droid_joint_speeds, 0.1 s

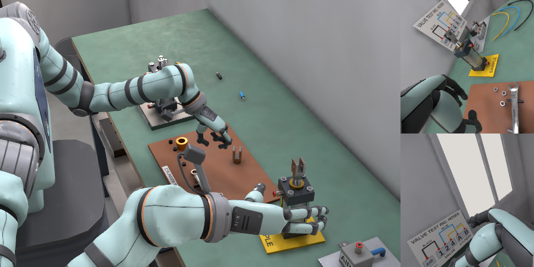R joints -26 77 43 129 70 -52 124, 411 -419 490, 72 57 -39, 63 -77 4, 81, tips 13 -10 103, 18 89 104, 3 90 105. L joints 19 19 -21 108 56 -95 28, 443 119 150, 0 1 -100, -83 56 1, 14, tips 14 -21 91, 14 -58 92, 6 -36 63. Torso joints 426. Base. Camera 161 -938 1066, 18 76 -62, 97 -25 -3

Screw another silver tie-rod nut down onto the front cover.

[0.00, 0.00, 0.00, 0.00, 0.00, 0.00, 0.00, 0.00, 0.000, 0.000, 0.000, 0.000, 0.000, 0.000, 0.000, 0.000, 0.000, 0.07, 0.01, -0.25, -0.68, 0.17, 0.77, -1.12, 0.83, 0.000, 0.000, 0.000, 0.000, 0.000, 0.000, 0.000, 0.000, 0.000, 0.000, 0.000, 0.000, 0.00]
